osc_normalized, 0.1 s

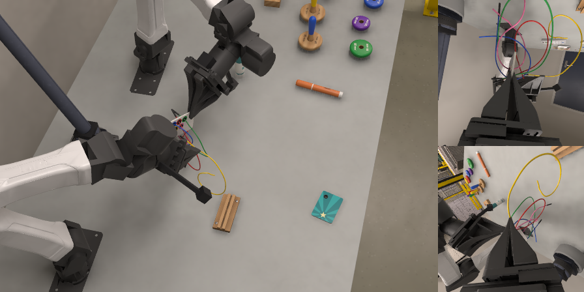R 286 -64 186, 21 76 -62, -29 -56 -78, 0. L 252 35 177, -46 -80 -38, 86 -51 6, 2. Camera 544 -771 1278, -16 55 -82, 97 23 -4

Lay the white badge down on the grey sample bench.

[-0.013, 0.019, -0.011, 0.000, 0.000, 0.000, 1.00, 0.000, 0.000, 0.000, 0.000, 0.000, 0.000, 1.00]
